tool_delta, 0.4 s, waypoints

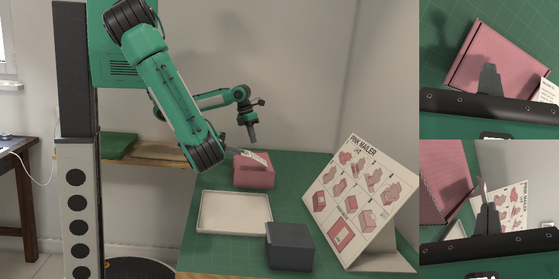R 142 431 1292, 98 17 -4, 17 -99 0, 0. L 211 433 1468, 32 94 -11, 31 -21 -93, 0. Base. Camera 577, 1 29 96, 100 -5 0

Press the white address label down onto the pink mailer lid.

R599499514500501500501 L530515511502484501500 B500500500
